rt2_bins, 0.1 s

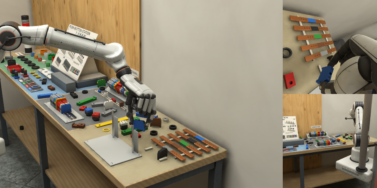R 471 -611 884, -27 -5 -96, 18 -98 0, 24, tips 21 34 176, 21 99 178, 9 61 94, -14 58 84, -30 58 76. Base. Camera -709 -1437 1532, 77 53 -34, 57 -82 0

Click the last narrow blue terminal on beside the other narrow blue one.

0 134 143 136 129 128 136 238 128 128 128 128 128 128 128 128 127 128 128 127 128 128 128 128 128 128
